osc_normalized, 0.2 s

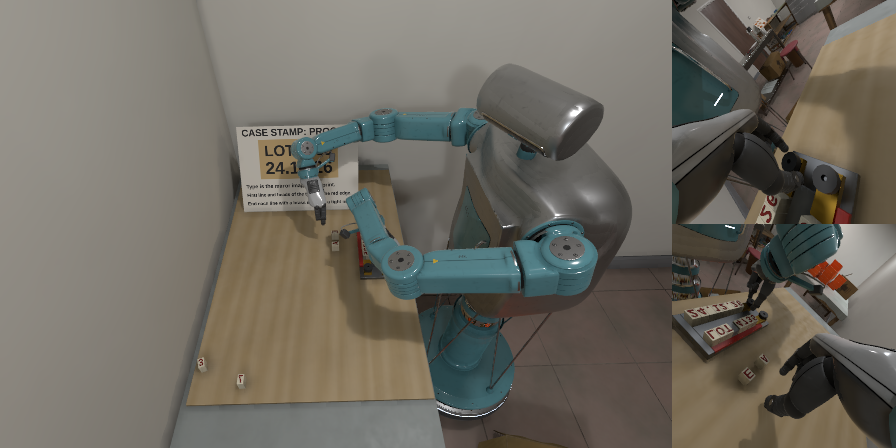R 547 -181 107, -7 -4 -100, -15 99 -3, 22, tips 15 21 124, 15 73 125, 6 43 74. L 353 -12 52, -1 0 -100, 81 -58 -1, 22, tips 15 -20 124, 15 -72 125, 6 -44 67. Base. Camera 513 649 925, -1 -70 -72, -100 3 -1

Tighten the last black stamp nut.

[0.000, 0.000, 0.000, 0.000, 0.000, 0.000, 0.54, 0.000, 0.000, 0.000, 0.000, 0.000, 0.000, 0.000, 0.000, 0.000, -0.003, -0.001, 0.000, 0.001, 0.000, 0.059, 0.52, 0.004, -0.011, -0.003, 0.000, 0.000, 0.000, 0.000, 0.005, 0.026, 0.000, 0.000, 0.000]
